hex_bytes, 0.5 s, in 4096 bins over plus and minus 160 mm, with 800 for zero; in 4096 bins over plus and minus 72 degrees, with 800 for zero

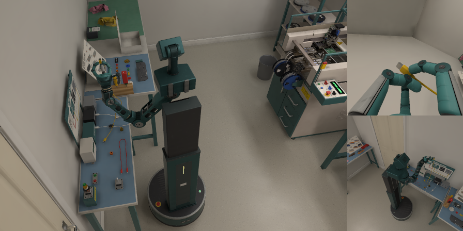R -456 1053 1361, -26 -53 81, -27 84 47, 23, tips 0 24 112, 15 9 135, -16 9 136. Base. Camera 2606, -1 75 66, 100 1 0

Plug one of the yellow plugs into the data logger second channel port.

A19B5077D7FB778864DD6800800800800800800800800800800800800
